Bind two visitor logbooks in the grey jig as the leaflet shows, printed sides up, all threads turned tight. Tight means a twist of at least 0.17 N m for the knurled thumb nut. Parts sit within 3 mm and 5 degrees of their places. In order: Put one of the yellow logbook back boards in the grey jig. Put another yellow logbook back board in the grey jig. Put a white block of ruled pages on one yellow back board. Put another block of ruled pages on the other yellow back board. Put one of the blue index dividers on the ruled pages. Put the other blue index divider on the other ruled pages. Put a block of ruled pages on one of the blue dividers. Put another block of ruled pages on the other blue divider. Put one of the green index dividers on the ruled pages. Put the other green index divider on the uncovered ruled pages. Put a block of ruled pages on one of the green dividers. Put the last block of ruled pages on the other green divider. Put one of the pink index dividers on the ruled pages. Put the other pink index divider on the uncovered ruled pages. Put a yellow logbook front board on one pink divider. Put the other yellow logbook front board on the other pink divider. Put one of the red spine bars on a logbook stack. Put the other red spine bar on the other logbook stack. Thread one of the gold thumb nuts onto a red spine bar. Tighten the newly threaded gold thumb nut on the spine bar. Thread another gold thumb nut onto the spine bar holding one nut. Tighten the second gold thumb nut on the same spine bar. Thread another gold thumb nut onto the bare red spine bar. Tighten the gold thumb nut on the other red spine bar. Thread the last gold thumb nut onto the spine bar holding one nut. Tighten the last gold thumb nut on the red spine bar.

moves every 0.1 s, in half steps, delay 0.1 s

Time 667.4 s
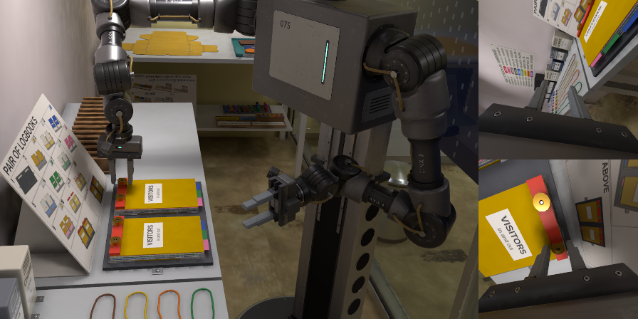C527 R429680561500600500404500472033e418575609 L510661497419510443508600505040e619667509

R501500503500388500500
R500498500500388500500e500502500
R500500500501388498500
R500500500501396498500
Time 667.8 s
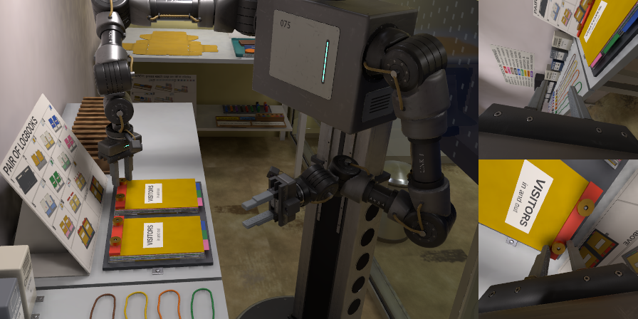C527 R429680561499600500455500411033e418575609 L510661497419510443508600505040e619666509

R500500500500434500500
R500500500500476500500
hold
R500500500500500500479
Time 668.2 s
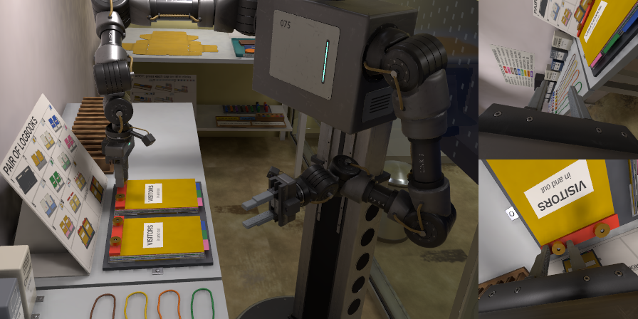C527 R429680561500600500493500400033e418574609 L510661497419510443508600505040e619666509

hold
hold
hold
hold
